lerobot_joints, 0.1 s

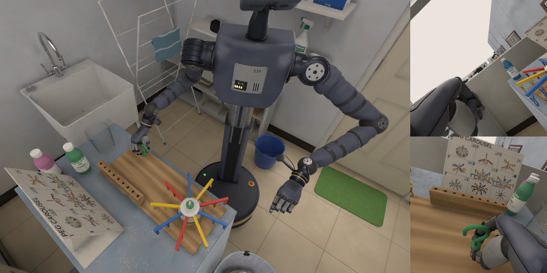R joints -44 9 37 117 39 -40 18, 268 -454 76, 28 22 -93, 73 -68 6, 15, tips 14 30 124, 24 60 126, 7 61 125, -9 40 60, -21 40 54. L joints 22 62 -63 117 -51 -24 105, 493 170 193, 56 -31 -77, -67 38 -64, 0, tips 21 -44 80, 17 -47 124, 6 -44 75, -10 -40 66, -22 -39 60. Torso joints 920. Base. Camera 877 -25 1003, -64 -12 -76, -21 98 2
{"right_j1.pos": -43.8, "right_j2.pos": 9.3, "right_j3.pos": 36.6, "right_j4.pos": 117.4, "right_j5.pos": 39.3, "right_j6.pos": -39.6, "right_j7.pos": 17.9, "right_grip.pos": 16, "right_thumb_x.pos": 14.0, "right_thumb_y.pos": 30.5, "right_thumb_z.pos": 124.2, "right_index_x.pos": 23.7, "right_index_y.pos": 59.6, "right_index_z.pos": 125.9, "right_middle_x.pos": 6.5, "right_middle_y.pos": 61.4, "right_middle_z.pos": 124.8, "right_ring_x.pos": -9.5, "right_ring_y.pos": 39.8, "right_ring_z.pos": 60.2, "right_little_x.pos": -21.0, "right_little_y.pos": 39.7, "right_little_z.pos": 54.4, "left_j1.pos": 21.5, "left_j2.pos": 62.4, "left_j3.pos": -63.2, "left_j4.pos": 116.9, "left_j5.pos": -51.0, "left_j6.pos": -24.5, "left_j7.pos": 105.1, "left_grip.pos": 0, "left_thumb_x.pos": 20.8, "left_thumb_y.pos": -43.7, "left_thumb_z.pos": 80.3, "left_index_x.pos": 17.4, "left_index_y.pos": -46.8, "left_index_z.pos": 124.2, "left_middle_x.pos": 5.9, "left_middle_y.pos": -43.7, "left_middle_z.pos": 74.5, "left_ring_x.pos": -10.1, "left_ring_y.pos": -40.4, "left_ring_z.pos": 66.1, "left_little_x.pos": -22.1, "left_little_y.pos": -39.1, "left_little_z.pos": 59.9, "t1.pos": 919.8, "forward.pos": 0.0, "left.pos": 0.0, "turn_left.pos": 0.0}

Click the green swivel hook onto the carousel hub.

{"right_j1.pos": -39.8, "right_j2.pos": 4.9, "right_j3.pos": 29.2, "right_j4.pos": 125.0, "right_j5.pos": 15.4, "right_j6.pos": -44.7, "right_j7.pos": 29.8, "right_grip.pos": 0, "right_thumb_x.pos": 17.7, "right_thumb_y.pos": 57.1, "right_thumb_z.pos": 114.1, "right_index_x.pos": 21.0, "right_index_y.pos": 44.2, "right_index_z.pos": 119.9, "right_middle_x.pos": 5.9, "right_middle_y.pos": 50.4, "right_middle_z.pos": 119.9, "right_ring_x.pos": -9.5, "right_ring_y.pos": 40.3, "right_ring_z.pos": 57.6, "right_little_x.pos": -20.9, "right_little_y.pos": 39.9, "right_little_z.pos": 52.9, "left_j1.pos": 21.7, "left_j2.pos": 62.4, "left_j3.pos": -63.3, "left_j4.pos": 117.1, "left_j5.pos": -50.7, "left_j6.pos": -24.6, "left_j7.pos": 104.8, "left_grip.pos": 0, "left_thumb_x.pos": 20.8, "left_thumb_y.pos": -43.9, "left_thumb_z.pos": 80.2, "left_index_x.pos": 16.8, "left_index_y.pos": -48.2, "left_index_z.pos": 125.0, "left_middle_x.pos": 5.9, "left_middle_y.pos": -43.9, "left_middle_z.pos": 74.5, "left_ring_x.pos": -9.9, "left_ring_y.pos": -40.2, "left_ring_z.pos": 66.8, "left_little_x.pos": -22.0, "left_little_y.pos": -38.4, "left_little_z.pos": 60.3, "t1.pos": 919.4, "forward.pos": 0.0, "left.pos": 0.0, "turn_left.pos": 0.0}
